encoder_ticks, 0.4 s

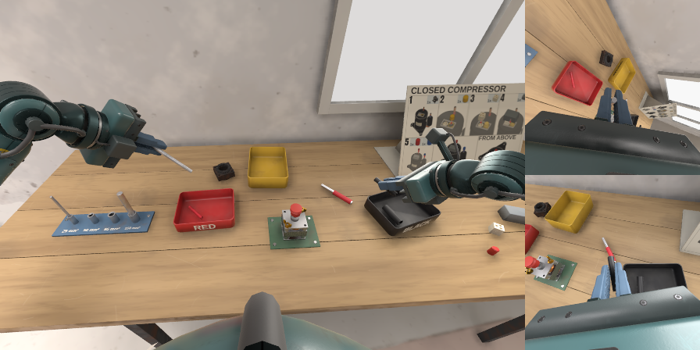R joints 108 78 -125 117 -111 30 17, 499 -302 147, 63 32 -71, 50 -86 6, 10. L joints 40 53 -22 119 -113 78 -102, 508 225 247, 60 -40 -69, 34 -66 67, 7. Torso joints 390. Base. Head 0 42. Camera 113 0 525, 74 0 -67, 0 -100 0
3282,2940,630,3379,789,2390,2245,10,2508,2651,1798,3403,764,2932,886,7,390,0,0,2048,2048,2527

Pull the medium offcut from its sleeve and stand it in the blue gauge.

3236,2930,653,3286,736,2432,2412,0,2410,2830,1864,3409,753,2853,732,0,390,0,0,2048,2048,2527
